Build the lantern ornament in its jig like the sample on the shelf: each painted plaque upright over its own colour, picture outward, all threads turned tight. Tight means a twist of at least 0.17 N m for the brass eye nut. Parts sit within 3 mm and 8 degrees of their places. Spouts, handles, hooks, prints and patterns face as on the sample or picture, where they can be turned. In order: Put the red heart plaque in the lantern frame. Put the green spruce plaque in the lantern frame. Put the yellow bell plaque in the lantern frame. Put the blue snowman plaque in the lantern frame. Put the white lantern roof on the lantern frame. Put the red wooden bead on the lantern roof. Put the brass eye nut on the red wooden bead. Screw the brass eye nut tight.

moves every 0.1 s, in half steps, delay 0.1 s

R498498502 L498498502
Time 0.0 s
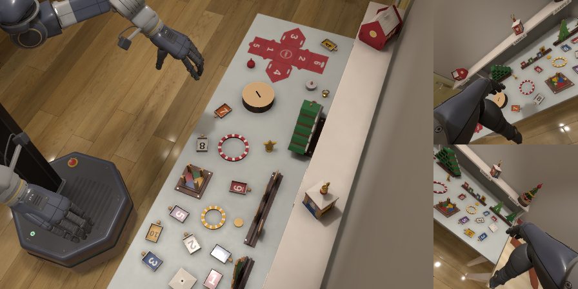C559 R403725336500600500595500468096t515488623i521606624m504606625r487607622l472604602e322715306 L461730446500600500405500532096t515512623i521394624m504394625r487393622l472396602e415721517

Lm500502500
Li498500500m500519499r500511501l500502501
R498500500 L498500500i496500500m500544485r500542494l502524507
Li495500500m501556462r502564467l506554496
Lm502543456r503553448l507562468
Li498500500m502519468r502525453l504539454
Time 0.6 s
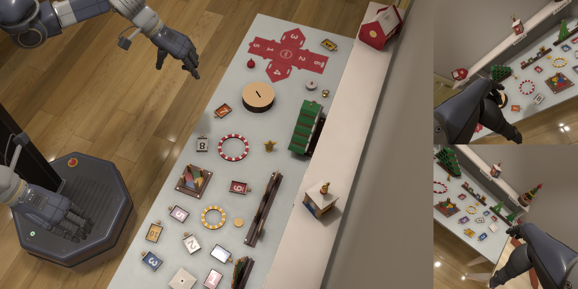C559 R403725336500600500595500468096t515488623i521606624m504606625r487607622l472604602e322715306 L461730446500600500405500532076t515512623i517395624m505446601r488448604l476435606e415721517

Ll502513465
Lm501501493l501500485
Lm500500495r500499497l501500497
Rm500498500 Lr500500498l501500498
Ri498500500m500481499r500489501l500498501 Ll500500498
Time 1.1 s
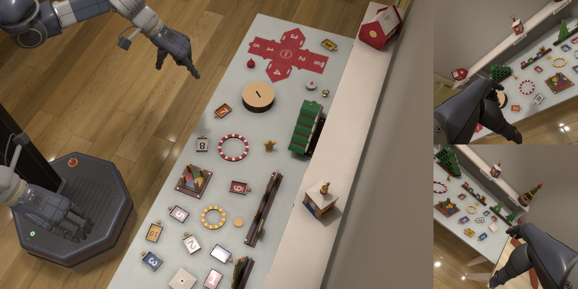C559 R403725336500600500595500468096t515488623i521606624m504606625r487607622l472604602e322715306 L461730446500600500405500532072t515512623i516395624m506456575r490460567l479461563e415721517

Ri496500500m500456485r500458494l502476507
Ri495500500m502444462r502436467l506446496 Ll500500498
Rm502457456r503448447l507438468
Ri498500500m502481468r502476454l504461454
Rm501495486r501496475l502487462 Ll500500499
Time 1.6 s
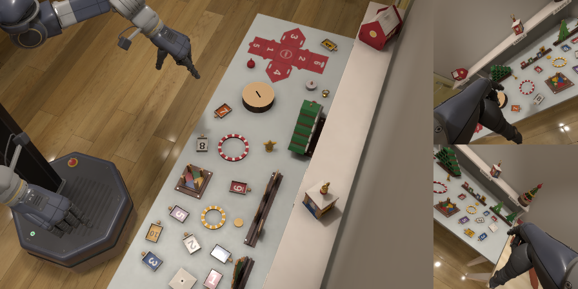C559 R403725336500600500595500468072t515488623i516604624m506545586r490540581l478542588e322715306 L461730446500600500405500532072t515512623i516395624m506456574r490460566l479461561e415721517

Rm500499493r500500493l500501483
Rm500500495
R498494502r500500498 L498494502
R498480502l501500499e502482500 L498482502e500484500
R498464500e500466500 L498466500e500466500
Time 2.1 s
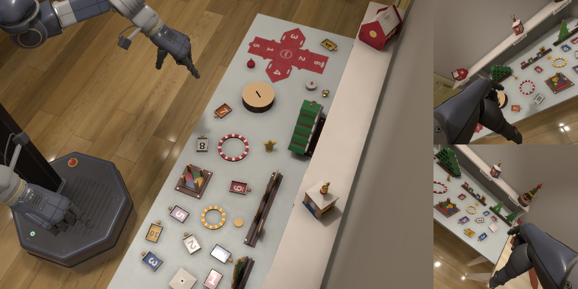C559 R403725336500600500595500468072t515488623i516605624m506544575r490540567l478539561e322715306 L461729446500600500405500532072t515512623i516395624m506456574r490460566l478461560e415721517

R496454500e502456500 L496452500e502456498
R496452502e504458500 L496450502e502456496
R498452502e506456500 L498450502e502456496
R500456502e502456500 L500456500e500456498
R498454500e502456500 L498456500e500456498
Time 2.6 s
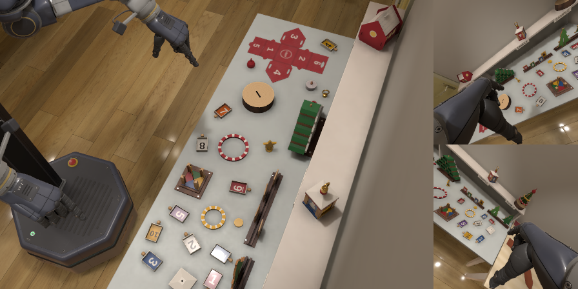C559 R403712336500600500595500468072t515488623i516605624m506544574r490540566l479539560e323703306 L461716446500600500405500532072t515512623i516395624m506456574r490460566l478461560e415709517

R498454500e502456500 L498456502e500456500
R498462502e500460500 L498462502e500460500
R498476502e498472500 L498476502e498472502
hold
hold
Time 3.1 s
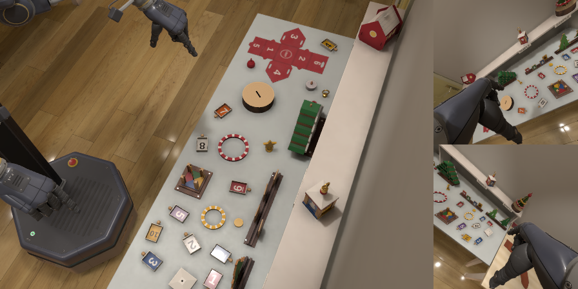C559 R403702336500600500595500468072t515488623i516605624m506544574r490540566l479539560e322692306 L461707446500600500405500532072t515512623i516395624m506456574r490460566l478461560e415698517

hold
hold
hold
B501500500
B506502501
B514504503
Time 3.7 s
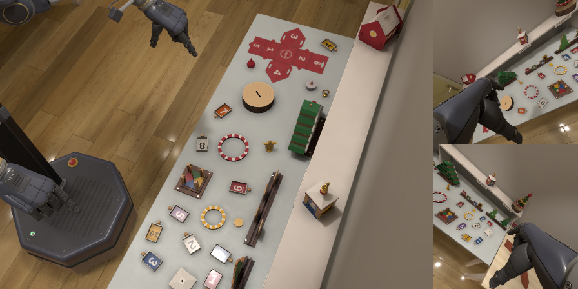C559 R403703336500600500595500468072t515488623i516605624m506544574r490540566l479539560e322692306 L462707446500600500405500532072t515512623i516395624m506456574r490460566l478461560e415698517

B523507505
B531509506
B537511507
B542512509
L496498502 B547514510
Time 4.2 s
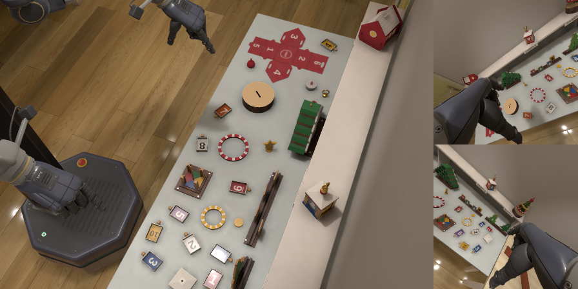C559 R419703337500600500595500470072t515488623i516605624m506544574r490540566l479539560e339692306 L476707448500600500405500530072t515512623i516395624m506456574r490460566l478461560e428698519

B551515510
B553516511
B554516511
B555516511
B553516511
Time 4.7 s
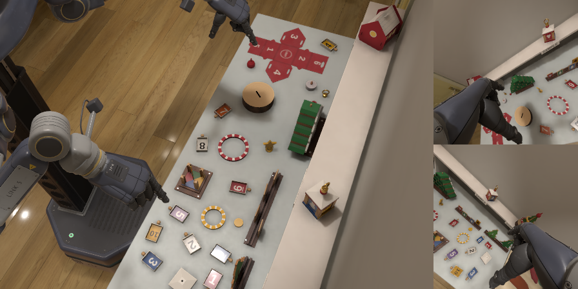C559 R453703340500600500597500474072t515488623i516605624m506544574r490540566l479539560e374692306 L504707454500600500403500526072t515512623i516395624m506456574r490460566l478461560e453698523

B550515510
R494498502 B546513509
B541512509
B535510508
B528508506
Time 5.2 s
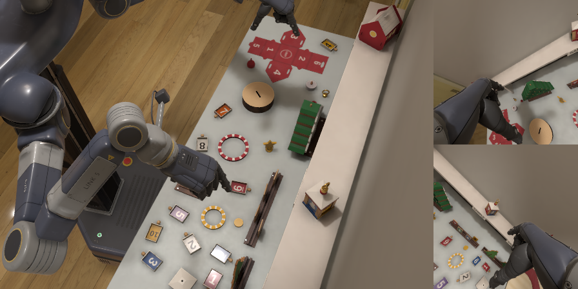C559 R484703345500600500597500478072t515488623i516605624m506544574r490540566l479539560e406692308 L532707461500600500403500522072t515512623i516395624m506456574r490460566l478461560e478698527

B520506504
B512504502
hold
hold
hold
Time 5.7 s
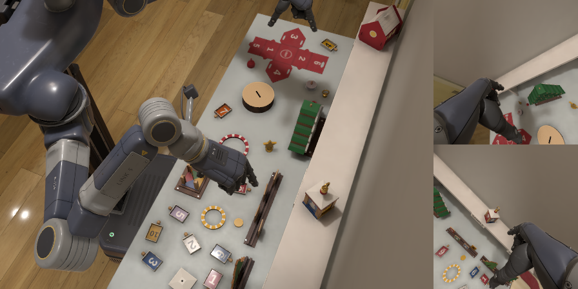C559 R496703347500600500598500479072t515488623i516605624m506544574r490540566l479539560e418692309 L542707464500600500402500521072t515512623i516395624m506456574r490460566l478461560e487698529

hold
hold
hold
hold
hold
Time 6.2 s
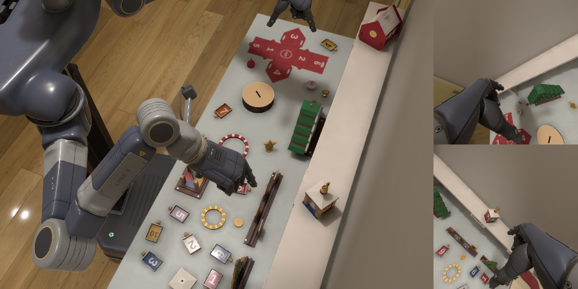C559 R495703347500600500598500479072t515488623i516605624m506544574r490540566l479539560e418692309 L541707463500600500402500521072t515512623i516395624m506456574r490460566l478461560e487698529

hold
hold
R492510498500498500500t500505501i499496501 L496508492t500495501i500504501
R484524495500494500500t500512501i499489501 L495520480498500500500t500488501i500511501
R469544490500488500500i500489501 L490536461496502500500i500512501
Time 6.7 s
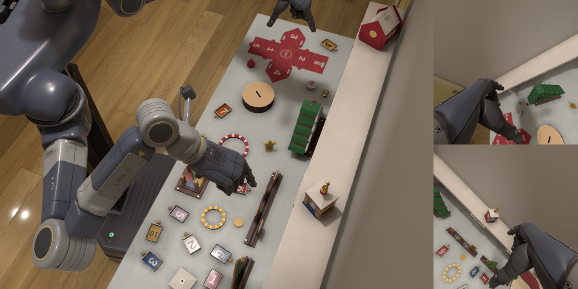C559 R495704347500600500598500480071t515489623i515605624m506544574r490540566l479539560e418693309 L541708463500600500402500521070t515511623i516395624m506456574r490460566l478461560e487698529

R457562487500482500500t500513500i500487500 L485552445496502500500t500487500i500514500
R449574483500478500500t500513500i500487500e424580507 L480564433496502500500t500487500i500513500
R443582481500476500500t500514500i500487500e415586519 L480570427494502500500t500486500i500513500
R441586482500476500500t500514500i500487500e412590531 L480572427494502500500t500486500i500513500
R443586481500476500500t500512500i500488500 L480572427494504500500t500488500i500512500
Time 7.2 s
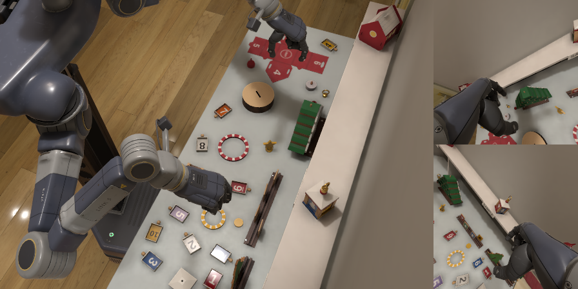C559 R483721343500600500600500497040t515509624i515584625m506544574r490540566l479539560e400712310 L538723447499600496403500523039t515491624i516417625m506456574r490460566l478461560e490707522

R443584481500474500500t500510500i500488500 L482572427494504500500t500490500i500512500e508536461
R443584483500474500500t500508500i500488500 L482572427494502500500t500492500i500511500e506534462
R443586483500476500500t500508500i500490500 L480572429494502500500t500492500i500509500e504538460
R443584481498476500500t500509500i500495500e457584587 L480572429494502500500t500491500i499504500e501538456
R447576483498478500500t500503499i500496499e486588591 L482570429494502500500t500497500i500503500e501536454
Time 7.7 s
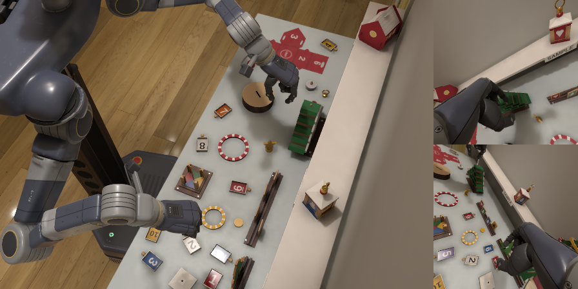C559 R468746337500600501598500520016t515524624i515566625m506544574r490540566l479539560e377735327 L533743426498600491403501525015t515476624i516434625m506456574r490460566l478461560e492718511

R457566487500480500500t500501500i500498500e520590595 L482568429494502500500t500496500e499534454
R467548490500484502500t500506498i501492498l500500499e539572580 L482570429492502500500t500494498i501508498m500500499r500499499l501500499e497534452
R478530495498490502500t502522493i504479492m500500497r500500498l500500497e535546552 L484570429492502498500t500498500i500501500m500501500r500499500l501500500e493532452
R488514499t500501500i500501500m501500500r500501500l500500499e517520523 L488570435494502498500t501493498i501508498m500500499r500500499l501500499e493530452
R494504500t501509497i501492497m500500499r500501499l500500499e506504504 L494566442496502500500t500502501i499497501m500500501r500500501l500499500e493524454
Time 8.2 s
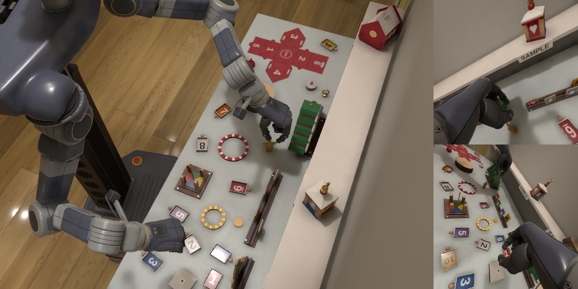C559 R458762333500600500593500535000t515535622i517555623m506544574r490540566l479539559e380756350 L529763405498599485404502527004t515468623i516441624m506456574r490460566l479461559e492727498

Rt499491503i497511504m500500502r500500501l500500501 L505556456
Rl500500501 L516546471498500500500
Rm500500501 L517532485
Rt500497501 L514518493498500498500l500501500
L508508500i500499500
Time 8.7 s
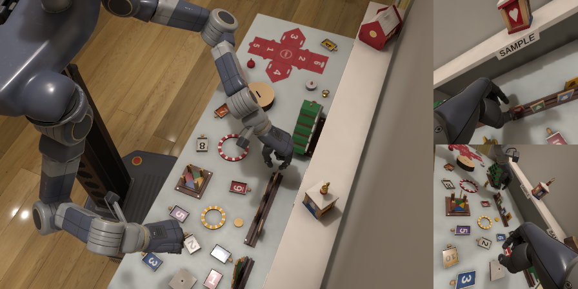C559 R457763333500600500593500536006t515532624i515561625m506544575r490540566l478539559e381757351 L531778394497599484404501528007t515469624i515438625m506456575r490460566l479460559e490732488

Ri500501500
hold
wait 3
L498496502
R498496504 L496496504
hold
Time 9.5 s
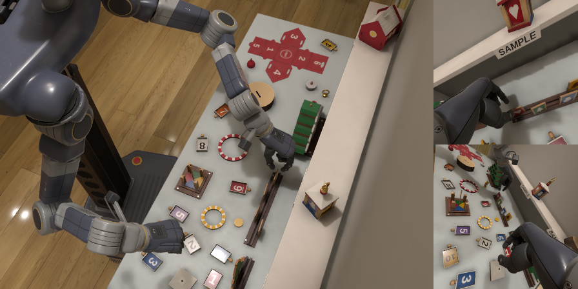C559 R457762333500600500593500536007t515531624i515562625m506544575r490540566l478539559e381757351 L532779394497598483404502528007t515469624i515438625m506456575r490460566l478461560e490732488

hold
hold
L500502502
L500508500
L498518500
L500524502
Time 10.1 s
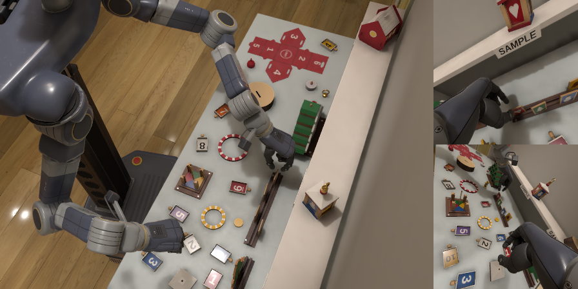C559 R457762333500600500593500536007t515531624i515562625m506544575r490540566l478539559e381757351 L532780394497598483404502528007t515469624i515438625m506456575r490460566l478461560e490732488

L500524502
L500522502e498502498
L498516502498500502500
L500508502
L500502502500500500500
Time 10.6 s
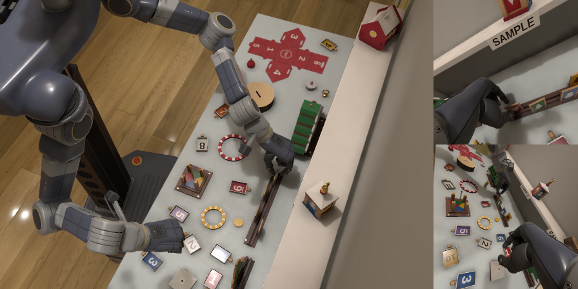C559 R457762333500600500593500536007t515531624i515562625m506544575r490540566l478539559e381757351 L532786394497598483404502528007t515469624i515438625m506456575r490460566l478461560e489734487

hold
hold
Lt500495500i500503500
Li500504500
Lt500495500i501504500
L498498502t500495500i501505500
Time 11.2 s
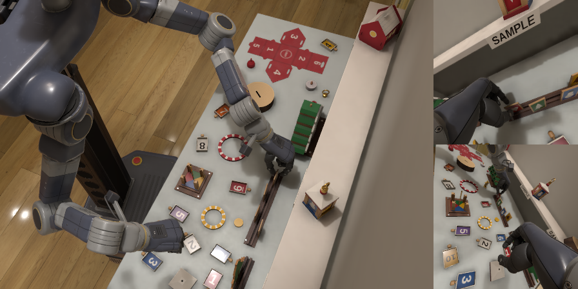C559 R457762333500600500593500536007t515531624i515562625m506544575r490540566l478539559e381757351 L532787394497598483404502528003t515466624i516440625m506456575r490460566l478461560e489734487

Lt500495500i501504500
Lt500495500i500504500
Lt500495500i500505500
Lt500498500i500503500
Lt500497499i501503499m500500498r500500498l501499499
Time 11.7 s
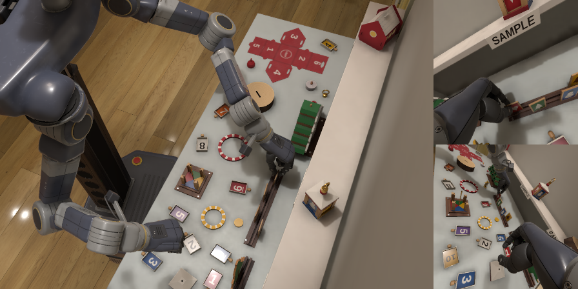C559 R457762333500600500593500536007t515531624i515562625m506544575r490540566l478539559e381757351 L532787394497598483404502528000t515460625i516445626m506456575r490460566l478461560e489734487

Lm500500497l501499498
Lr500500497
Lm500500498l500500498
hold
hold
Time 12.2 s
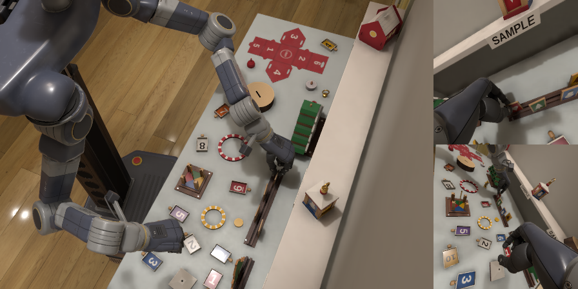C559 R457762333500600500593500536007t515531624i515562625m506544575r490540566l478539559e381757351 L532787394497598483404502528000t515460625i517445626m506456572r490460564l479460557e489734487

L498492502
L498484502
L498466502
L496452502
L488438507e514478507
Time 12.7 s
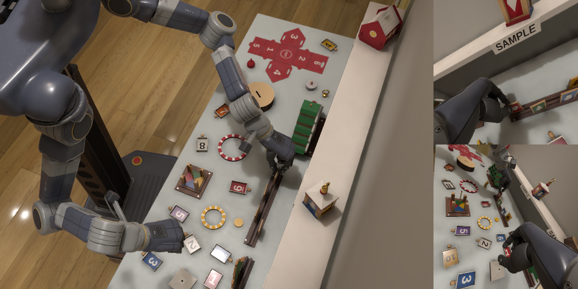C559 R457762333500600500593500536007t515531624i515562625m506544575r490540566l478539559e381757351 L532783394497598483404502528000t515460625i517445626m506456571r490460563l479461557e489733488

L479432511e515476513
L459436519e507484518
R498498502 L437446522e501494520
L417462521e497504516
L403476516500500498500e492512506
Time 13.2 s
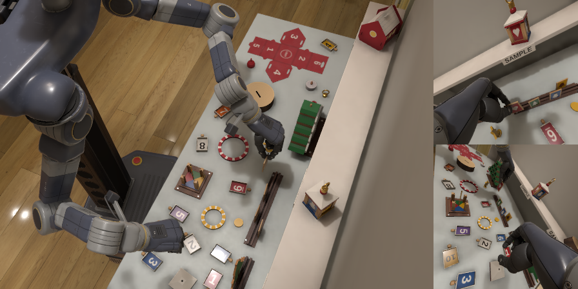C559 R457762333500600500593500536007t515531624i515562625m506544575r490540566l478539559e381757351 L521765397497598482404502528000t515460625i517445626m506456571r490460563l479461557e491729492

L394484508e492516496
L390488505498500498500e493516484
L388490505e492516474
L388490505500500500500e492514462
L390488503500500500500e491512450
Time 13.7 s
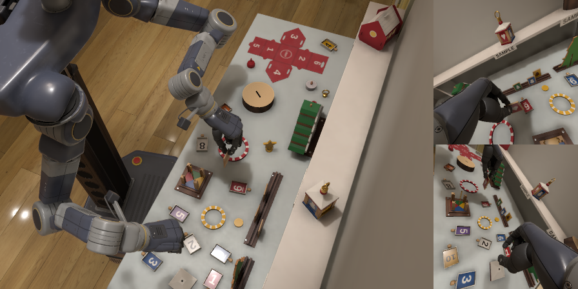C559 R457762333500600500593500536007t515531624i515562625m506544575r490540566l478539559e381757350 L492761399499598481404505528000t515460625i517445626m506456571r490460563l479461557e489733490

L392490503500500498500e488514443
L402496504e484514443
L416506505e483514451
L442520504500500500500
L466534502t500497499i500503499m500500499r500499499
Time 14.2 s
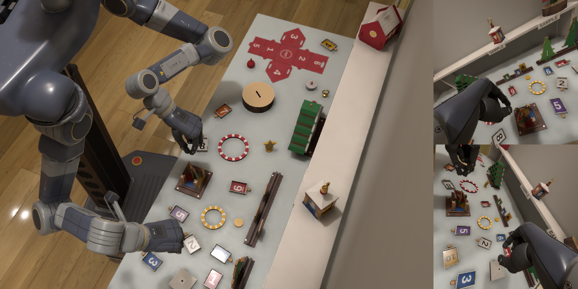C559 R457762333500600500593500536007t515531624i515562625m506544575r490540566l478539559e381757351 L466761399501598481404506528000t515459624i517446625m506456571r490460563l479461557e486737476

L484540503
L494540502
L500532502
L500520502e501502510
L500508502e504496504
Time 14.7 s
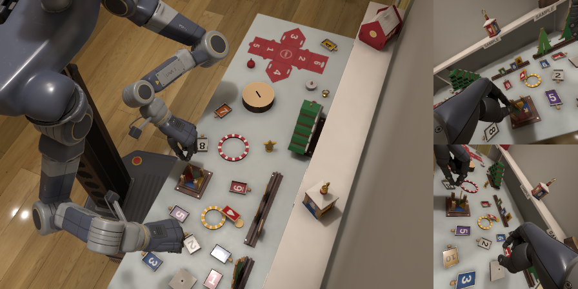C559 R457762333500600500593500536007t515531624i515562625m506544575r490540566l478539559e381757350 L464771399500598481404506527000t515459624i517446625m506456570r490459562l479461557e483741477

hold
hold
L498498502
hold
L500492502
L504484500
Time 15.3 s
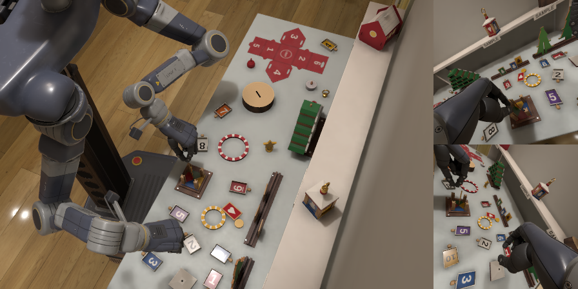C559 R457762333500600500593500536007t515531624i515562625m506544575r490540566l478539559e381757350 L464771399500598481404506528000t515459624i517446625m506456570r490459562l479461557e483741477

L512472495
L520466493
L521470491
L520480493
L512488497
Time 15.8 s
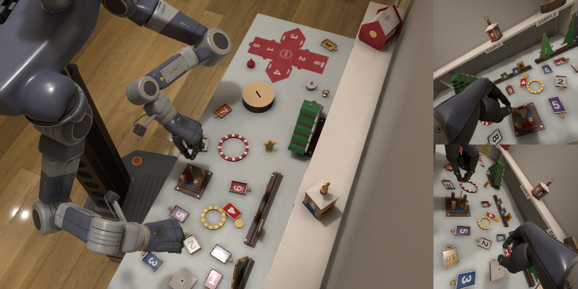C559 R457762333500600500593500536007t515531624i515562625m506544575r490540566l478539559e381757350 L468764397500598481404506528000t515459624i517446625m506456570r490459562l479461557e485738475

hold
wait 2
Lt500499500i500499500
L498500502t499511503i498486503
Lt500524503i498473503m500500502r500500501
Lt501541501i498459500r500500502l500500501
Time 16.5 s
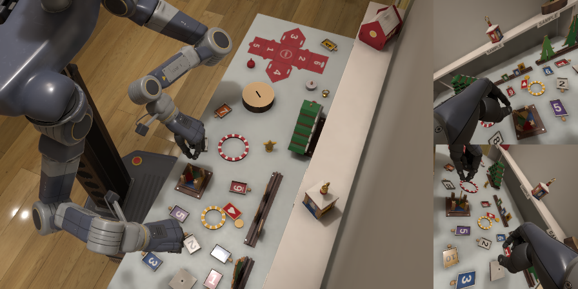C559 R457762333500600500593500536007t515531624i515562625m506544575r490540566l478539559e381757350 L470763396500598481404506528000t515460625i516443626m506456570r490459562l479461557e486737475

Lt501540498i499468498m500500502r500501503l500500502
Lt500532496i501479497m500500502r500500502
Li501487496m500500502r500500502l500500502
Lr500500501
Lt500503499l501500501
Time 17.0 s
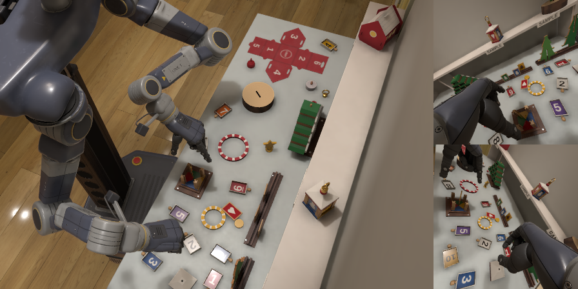C559 R457762333500600500593500536007t515531624i515562625m506544575r490540566l478539559e381757350 L470763396500598481404506528065t515509624i515401626m506456574r490459565l478461559e486737475

hold
L500500500498498500500t500489501i500505500
L506502494496492502500t500484500i500511500
L513504483496482504500t500485498
L522508469492468506500t500489493e488504467
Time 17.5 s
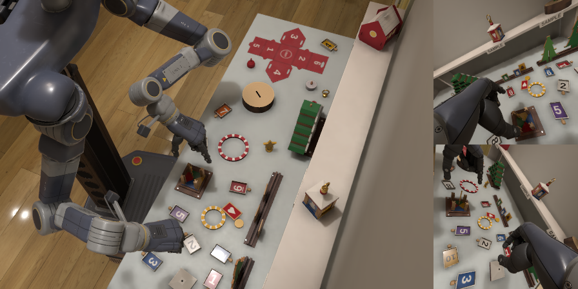C559 R457762333500600500593500536007t515531624i515562625m506544575r490540566l478539559e381757350 L471764395500598479403505523052t515500624i515408627m506456574r490460566l479461560e485738475

L529514456489456509500t501488485i500507489e483506457
L537516450485448511500t501490485i501511482e477508451
L541518445483444511500t500495491i501510483e475508447
L541520445480444507500t499499497i500503495e473504446
L541524449480442505500t500496498i499498504m500500499r500500499l500500499e473502448
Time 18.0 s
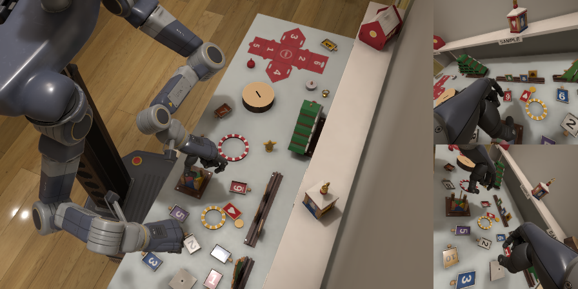C559 R457762333500600500593500536007t515531624i515562625m506544575r490540566l478539559e381757351 L481768381503595468403496477031t516485608i516422608m506456574r490460566l479461560e480740463

L543530457480442503500t500499500i500499500m499500500r500501500l500501500e471502454
L542538467480446501500t500500501i501502497m500500499r500500499l500500499e472502462
L537548478482452499500t500499499i500500497m500500501r500500501l500500501e474504472
L529552486486462497500t500499499i499498503e477506477
L518554493490476499500t500498498i499498503m500500499r500500499l500500499e481508487
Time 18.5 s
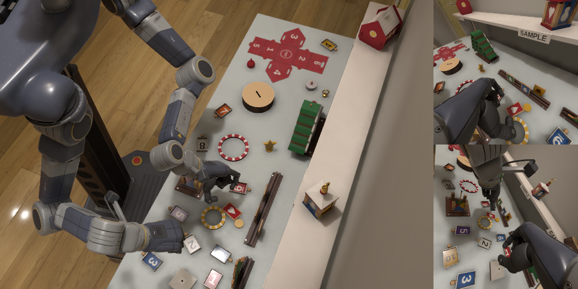C559 R457762333500600500593500536007t515531624i515562625m506544575r490540566l478539559e381757351 L493779370521588458425487435029t516483608i516422609m506456574r490460566l479461559e473740451

L508552498494488498500i500501498m501500500r499500500l501500500
L502548502t500498500i500501499m500500499r500500499
L498540502t500499500i500501500m500500499r500500499l500500499
L498526502500500500500t500499500i500500501m500500498r500500498l500500498
L500514502m500500498r500500498
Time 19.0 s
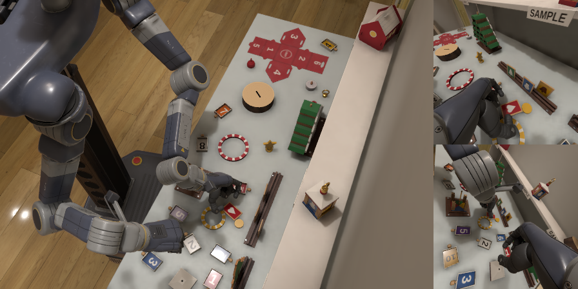C559 R457762333500600500593500536007t515531624i515562625m506544575r490540566l478539559e381757351 L495792370526586457431485429027t516481607i515421611m506456573r490460565l479461559e468743449

Lm500500498r500499498
Ll500500499
Lm500500499
hold
L498500502
L498502500
L498506500502500498500
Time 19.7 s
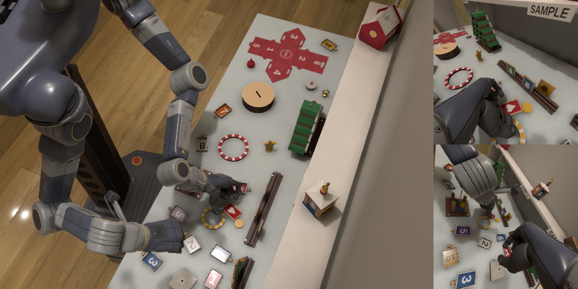C559 R457762333500600500593500536007t515531624i515562625m506544575r490540566l478539559e381757351 L495793370526586457431485429027t516481606i516422610m506456571r490459563l478461557e468743449

L498510498504500496500
L498514498504500494500
L498516498504500496500
L498516498
L498512500502500498500
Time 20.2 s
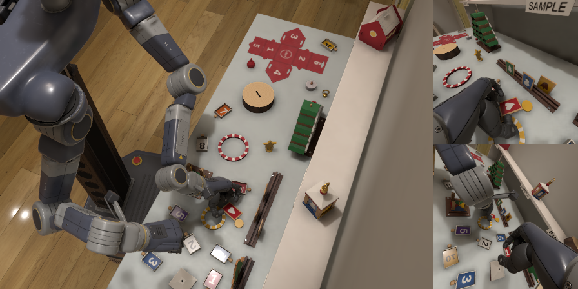C559 R457762333500600500593500536007t515531624i515562625m506544575r490540566l478539559e381757351 L495797369528587460431490429027t516481606i516422610m506456571r490459563l478461557e466743446

L498510502
L498506502
L498504502
hold
hold
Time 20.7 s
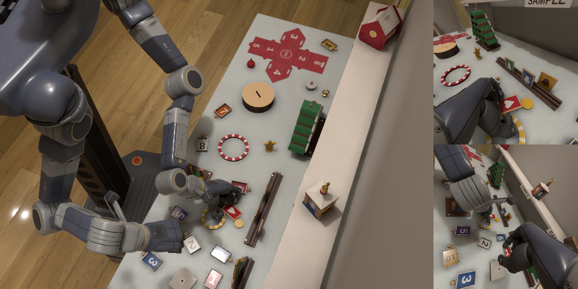C559 R457762333500600500593500536007t515531624i515562625m506544575r490540566l478539559e381757351 L495800368529587460431491429027t516481606i516422610m506456571r490459563l478461557e465743445

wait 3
L500500502
hold
L498500502
L498500502
hold
L498502504
hold
hold
